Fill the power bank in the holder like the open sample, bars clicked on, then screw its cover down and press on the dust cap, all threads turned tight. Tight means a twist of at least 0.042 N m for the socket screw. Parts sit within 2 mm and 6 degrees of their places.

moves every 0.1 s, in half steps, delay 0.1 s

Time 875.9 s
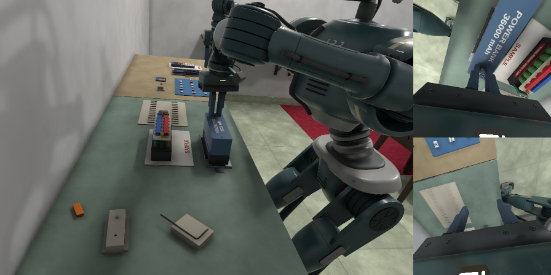C526 R509555518500600500599500512065e564521566 L509575448500600499411499454013e515508376

L500498500500380500500
L500500500500380500500
L498500500500382500500
L500500500500382500500
L500500500500382500500
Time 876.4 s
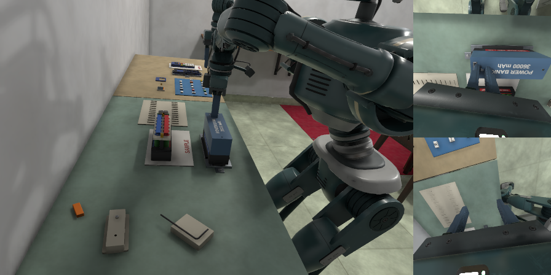C526 R509555518500600500599500512065e564521566 L509575448499600499503499400013e516501377

L500500500498380500500
L500500500498380500500
L500500500500380500500
L500500498500390500500e514468511
L500500498500432500500
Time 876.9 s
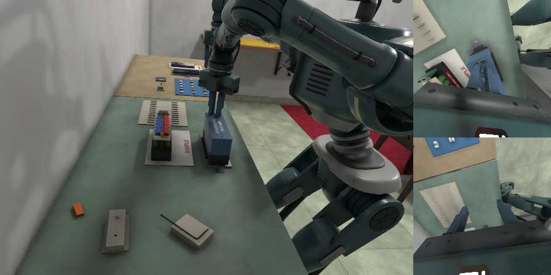C526 R509555518500600500599500512065e564521566 L509575448499600499591500458013e519495380

L500498500500474500500
hold
hold
L500500502500502500487
hold
hold
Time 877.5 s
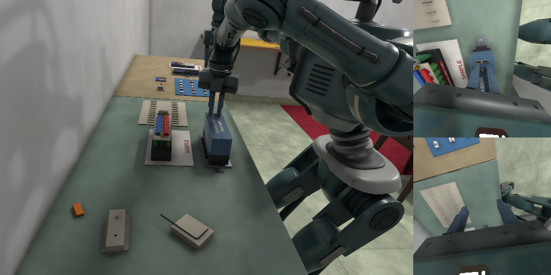C526 R509555518500600500599500512065e564521566 L509575448499600499598500478013e520492381

hold
L498500500500508500500
L498500500500548500500
L498500500502592500500
L498500500502614500500
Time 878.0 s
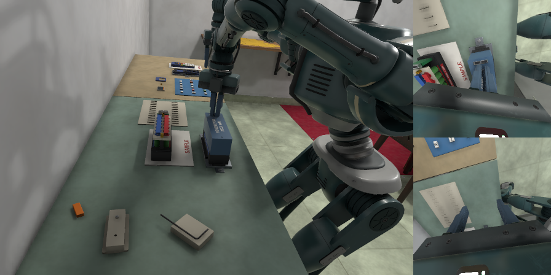C526 R509555518500600500599500512065e564521566 L509575448500600499593500463005e519493381

L498500500500618500500
L498500500500618500500
L500500500500618500500
L500500500500618500500
L500500500502618500500
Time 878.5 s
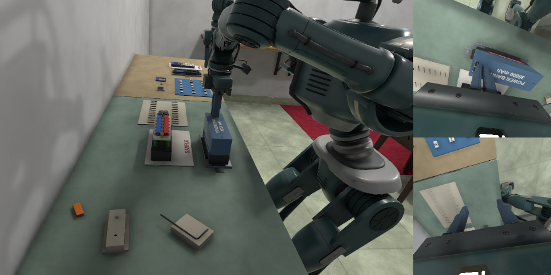C526 R509555518500600500599500512065e564521566 L509575448500600499510499401005e517501378

L500500500502616500500
L500500500500616500500
L500500500500618500500
L500500500500620500500
L500500500500618500500
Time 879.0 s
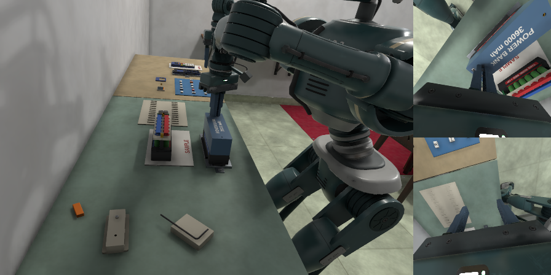C526 R509555518500600500599500512065e564521566 L509575448499600499416499446005e515506376

L500500500500616500500
L500500500500618500500
L500500500500618500500
L500500500500618498500e499508496
L500500500500618498500
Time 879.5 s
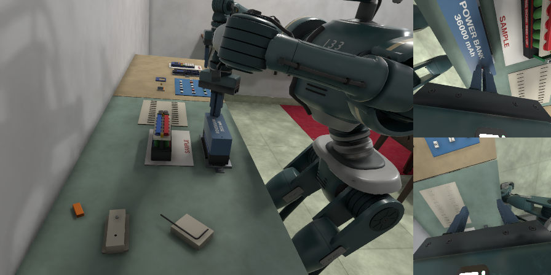C526 R509555518500600500599500512065e564521566 L509575448499600499414500551005e514511375

L500500500500616500500
L500500500500618500500
L500500500500618500500
L498500500500618500500
L498500500500618500500
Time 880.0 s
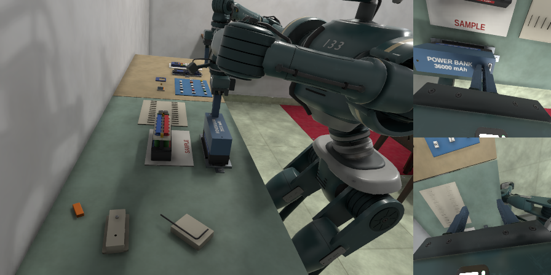C526 R509555518500600500599500512065e564521566 L509575448499600499507502600005e514514375

L498500500500616500500
L498500500500618500500
L498500500500610500510
L500500500500568500508
L500500500
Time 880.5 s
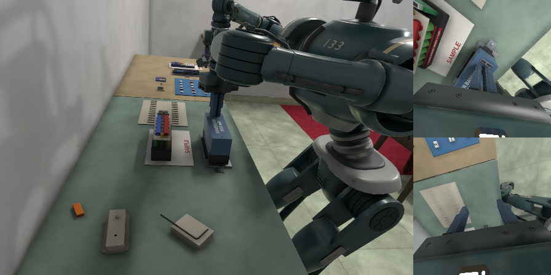C526 R509555518500600500599500512065e564521566 L509575448499600498591501540010e514517375

L500500500500504500500
L500500500500492500500
L500500500500450500500
L500500500500406500500e502484502
L502500500500384500500
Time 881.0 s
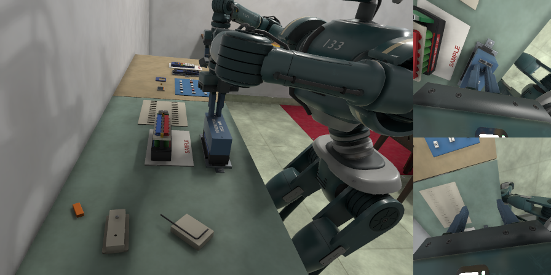C526 R509555518500600500599500512065e564521566 L509575448499600498589501545013e514517375

L502500500500380500500
L500500500500380500500
L500500500500382500500
L502500500500380500500
L502500500500380500500
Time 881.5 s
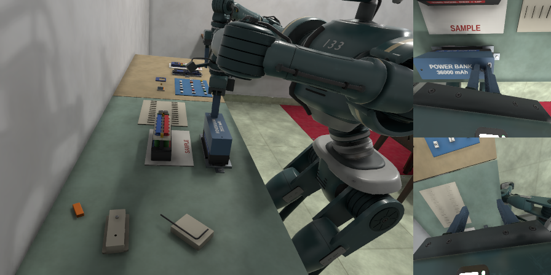C526 R509555518500600500599500512065e564521566 L509575448499600499500501600013e514513375

L500500500500380500500
L498500500500380500500
L500500502500380500500
L500500502500380500500
L500500500500382500500
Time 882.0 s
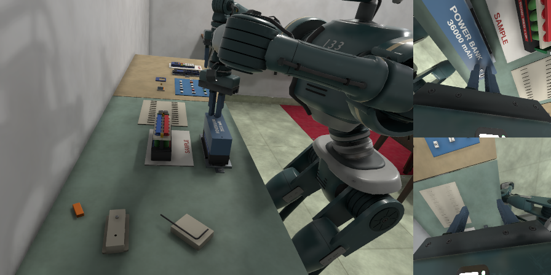C526 R509555518500600500599500512065e564521566 L509575448500600499410500543013e514511375

L500500500500380500500
L500500500500380500500e505476505
L500500500500382500500
L500498500500380500500
L500498500500380500500
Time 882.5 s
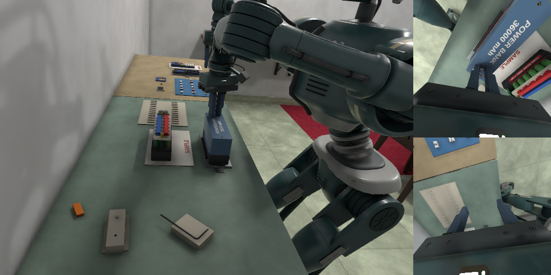C526 R509555518500600500599500512065e564521566 L509575448499600499421499438013e515506376

L498500500498380500500
L500500498498380500500
L500500500500382500500
L500500500500380500500
L500500500500380500500
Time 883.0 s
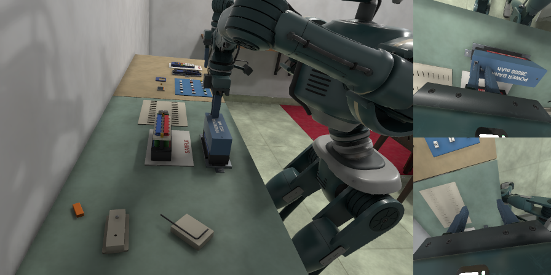C526 R509555518500600500599500512065e564521566 L509575448499600499522499402013e517500378

L500500500500380500500
L500500500500380500500
L500500500498388500500
L500500498498430500500
L500500500500476500500
